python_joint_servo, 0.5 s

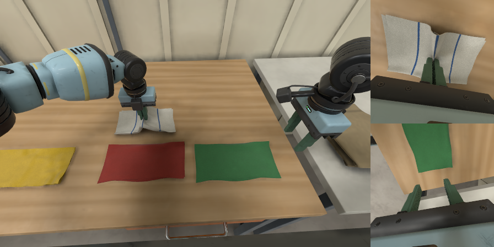R joints 144 62 -121 122 -82 79 -34, 420 -302 962, 0 -1 -100, 100 0 0, 50. L joints 114 18 -106 66 95 -75 48, 610 129 857, 1 0 -100, 0 -100 0, 3. Torso joints 421. Base. Head -3 50. Camera 183 -4 1324, 64 -3 -77, -5 -100 0
right.servo_j([2.506, 1.080, -2.113, 2.127, -1.429, 1.376, -0.598])
right.gripper.move(0.050)
left.servo_j([1.992, 0.316, -1.841, 1.154, 1.665, -1.308, 0.833])
left.gripper.move(0.003)
torso.move(0.421)
base.move(0.000, 0.000, 0.000)
head.move(-0.050, 0.881)

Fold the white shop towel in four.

right.servo_j([2.508, 1.081, -2.112, 2.127, -1.429, 1.377, -0.598])
left.servo_j([2.106, 0.353, -1.814, 1.240, 1.721, -1.399, 0.868])
left.gripper.move(0.000)
